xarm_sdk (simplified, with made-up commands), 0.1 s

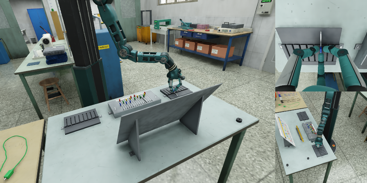R 514 42 860, 0 0 -100, -98 -21 0, 14, tips 0 -15 152, 14 8 153, -13 8 152. Base. Camera 568 -937 1375, -28 83 -48, 96 28 -6
arm.set_servo_cartesian([513.5, 41.7, 860.2, -180.0, 0.0, -77.9])
arm.set_gripper_position(83)
arm.move_thumb(0.0, -15.5, 152.3)
arm.move_index(13.6, 7.9, 152.5)
arm.move_middle(-13.4, 7.7, 152.4)
base.move(0.0, 0.0, 0.0)

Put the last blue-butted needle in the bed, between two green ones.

arm.set_servo_cartesian([513.4, 41.5, 857.5, -179.8, 0.0, -77.9])
arm.set_gripper_position(85)
arm.move_thumb(0.0, -15.2, 152.0)
arm.move_index(13.2, 7.5, 151.8)
arm.move_middle(-13.3, 7.6, 152.6)
base.move(0.1, 0.0, 0.0)
